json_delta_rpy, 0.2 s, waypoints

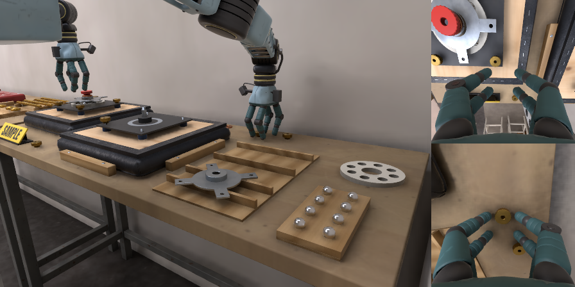R 587 -258 17, 0 0 -100, 99 -17 0, 36, tips 19 -26 131, 19 27 131, -19 26 131, -19 -26 131. L 345 294 149, 0 0 -100, 0 -100 0, 36, tips 18 26 131, 19 -26 131, -19 -26 131, -19 26 131. Base. Camera -182 -669 255, 76 58 -30, 60 -80 -3

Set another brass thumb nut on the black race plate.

{"right": {"position": {"x": 0.2, "y": 0.0, "z": 0.1}, "grip": 0.22, "thumb": {"thumb_x": 0.0, "thumb_y": 8.0, "thumb_z": 0.0}, "index": {"index_x": 0.0, "index_y": -9.0, "index_z": 0.0}, "middle": {"middle_x": 0.0, "middle_y": -8.5, "middle_z": 0.0}, "ring": {"ring_x": 0.0, "ring_y": 8.5, "ring_z": 0.0}}, "left": {"position": {"x": 0.2, "y": 0.2, "z": -0.2}, "index": {"index_x": 0.0, "index_y": 0.4, "index_z": -0.1}, "middle": {"middle_x": 0.0, "middle_y": -0.3, "middle_z": 0.3}, "ring": {"ring_x": 0.0, "ring_y": -0.4, "ring_z": -0.6}}, "base": {"forward": 0.0, "left": -0.1, "turn_left": 0.0}}
